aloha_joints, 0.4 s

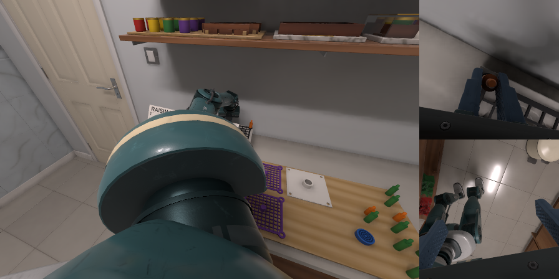R joints 10 131 22 115 -39 97 -146, 284 -305 478, 0 0 -100, 0 -100 0, 110. L joints 56 75 -83 28 -86 44 30, 336 854 98, 16 47 -87, 95 -30 1, 18. Torso joints 489. Base. Head 77 38. Camera 49 84 589, 18 77 -62, 97 -22 0
[0.984, 1.304, -1.443, 0.486, -1.495, 0.759, 0.528, 0.16, 0.179, 2.288, 0.387, 2.016, -0.674, 1.694, -2.555, 1.00, 0.489, 0.000, 0.000, 0.000, 1.346, 0.664]

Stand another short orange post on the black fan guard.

[0.976, 1.309, -1.447, 0.501, -1.499, 0.750, 0.544, 0.29, 0.178, 2.289, 0.388, 2.015, -0.673, 1.694, -2.555, 1.00, 0.489, 0.000, 0.000, 0.000, 1.344, 0.664]
